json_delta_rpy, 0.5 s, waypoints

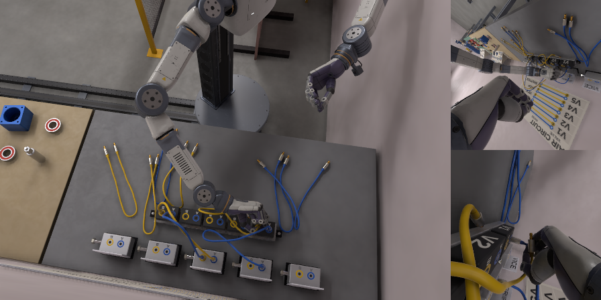R 625 -599 96, 87 -32 -37, 37 92 8, 0, tips 17 42 106, 19 51 108, 7 46 62, -10 44 55, -22 42 51. L 539 -250 332, 54 -84 4, 72 48 50, 0, tips 14 -46 122, 22 -51 126, 4 -49 125, -13 -51 122, -28 -53 109. Base. Camera 658 -797 1184, -26 29 -92, 76 65 -1

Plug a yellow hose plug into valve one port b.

{"right": {"position": {"x": -28.7, "y": 16.6, "z": 13.6}, "rotation": {"roll": 0.0, "pitch": 0.0, "yaw": -0.1}, "thumb": {"thumb_x": 3.1, "thumb_y": 16.5, "thumb_z": -11.0}, "index": {"index_x": 3.8, "index_y": -15.6, "index_z": -11.6}, "middle": {"middle_x": 0.0, "middle_y": -0.5, "middle_z": 0.6}, "ring": {"ring_x": 0.7, "ring_y": -0.6, "ring_z": 0.5}, "little": {"little_x": 0.9, "little_y": -1.4, "little_z": 0.6}}, "left": {"position": {"x": -0.2, "y": 0.0, "z": 0.3}, "grip": 0.01, "thumb": {"thumb_x": 4.3, "thumb_y": -21.8, "thumb_z": -10.9}, "index": {"index_x": -2.8, "index_y": 16.3, "index_z": -7.3}, "middle": {"middle_x": 1.1, "middle_y": 5.1, "middle_z": -2.7}, "ring": {"ring_x": 0.0, "ring_y": -0.9, "ring_z": 0.0}, "little": {"little_x": 0.1, "little_y": 0.0, "little_z": 0.0}}, "base": {"forward": -0.1, "left": 0.0, "turn_left": 0.0}}
